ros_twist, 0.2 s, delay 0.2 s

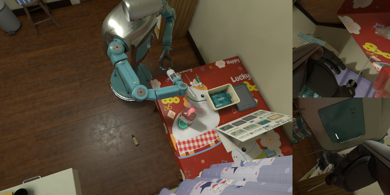R 422 -42 862, -22 58 -78, -87 25 43, 5, tips 16 36 124, 22 56 126, 4 55 125. L 377 9 830, 87 -50 0, 45 78 43, 42, tips 15 -18 124, 21 -75 125, 4 -75 125. Base. Camera 620 -732 2061, -19 33 -93, 83 55 3

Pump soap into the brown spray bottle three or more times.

right_twist: {linear: {x: 0.000, y: 0.000, z: 0.000}, angular: {x: 0.00, y: 0.00, z: 0.00}}
right_gripper: {position: 0.000}
right_thumb: {thumb_x: 0.000, thumb_y: 0.000, thumb_z: 0.000}
right_index: {index_x: 0.000, index_y: 0.000, index_z: 0.000}
right_middle: {middle_x: 0.000, middle_y: 0.000, middle_z: 0.000}
left_twist: {linear: {x: 0.000, y: 0.000, z: 0.000}, angular: {x: 0.00, y: 0.00, z: 0.00}}
left_gripper: {position: 0.043}
left_thumb: {thumb_x: 0.000, thumb_y: 0.000, thumb_z: 0.000}
left_index: {index_x: 0.000, index_y: 0.000, index_z: 0.000}
left_middle: {middle_x: 0.000, middle_y: 0.000, middle_z: 0.000}
cmd_vel: {linear: {x: -0.114, y: -0.271}, angular: {z: 0.48}}
